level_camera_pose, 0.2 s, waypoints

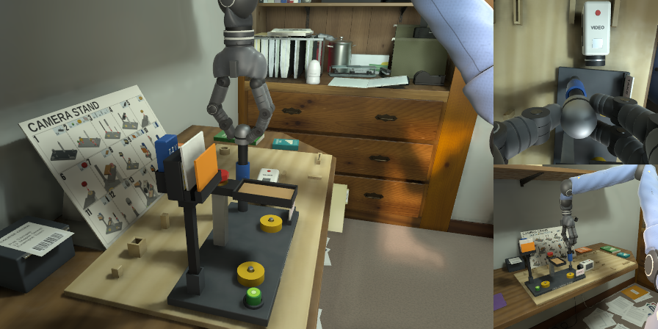R -10 235 746, 3 100 1, 97 -2 -25, 25, tips 0 -24 176, 15 23 178, -15 24 177. Base. Camera 461, 0 39 92, 100 0 0
R498559437503600501597498475025t500500500i500500500m500500500 B500500500

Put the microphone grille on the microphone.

R498559437503600501597498475011t500502500i500499500m500498500
